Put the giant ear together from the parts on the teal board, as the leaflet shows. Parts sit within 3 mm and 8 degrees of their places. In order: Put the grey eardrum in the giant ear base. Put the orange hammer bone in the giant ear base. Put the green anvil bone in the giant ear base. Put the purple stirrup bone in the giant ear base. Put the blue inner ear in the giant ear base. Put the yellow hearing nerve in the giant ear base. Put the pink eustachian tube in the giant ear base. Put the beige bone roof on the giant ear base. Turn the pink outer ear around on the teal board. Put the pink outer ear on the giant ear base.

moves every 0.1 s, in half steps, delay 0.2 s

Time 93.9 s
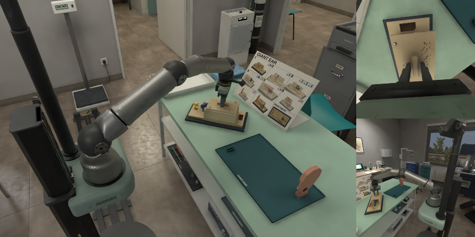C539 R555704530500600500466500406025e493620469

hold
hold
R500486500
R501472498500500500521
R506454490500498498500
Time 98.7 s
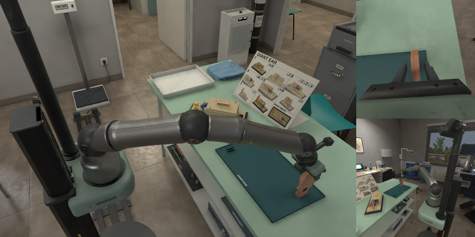C539 R621697407546587520541500409046e508620390

R500500500500500500468
hold
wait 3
R500486500
R500470500
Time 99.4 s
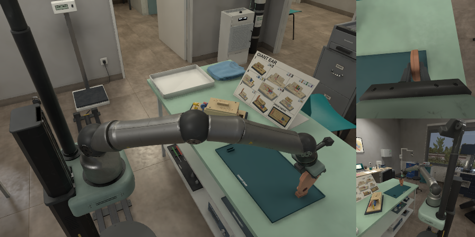C539 R621697407546587520541500409020e508620390

R500452500500506498500
R495446497500514498500
R488454495500532500500
R482470488500550500500
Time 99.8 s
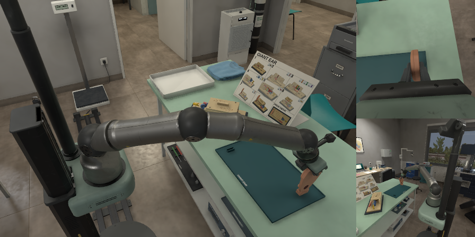C539 R621691407546587519539500408020e507617391

R477480489500560500500
R472486487500566500500
R471490485500570500500
R471492485500570500500
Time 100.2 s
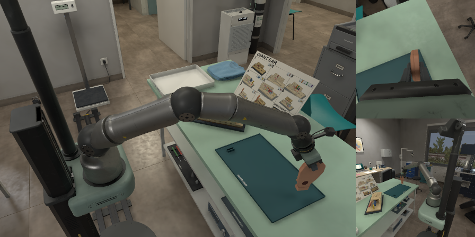C539 R617684405550587500499500400020e501602404

R471494485500568500500
R469496485500568500500
R468500488498570500500e504516557
R466502490498570500500
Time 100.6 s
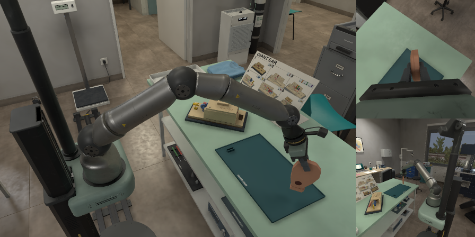C539 R610682402543587475449501414020e500600421

R466506488500570500500
R466508490500570500500
R467512492500568500500
R467516492500564500500
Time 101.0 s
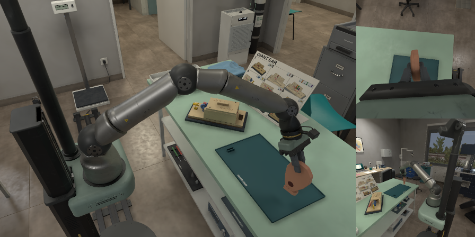C539 R604683399527587458415501447020e502604428

R469520493500558502500
R474524496499548502500
R483534498498532500500
R491540498500516500500
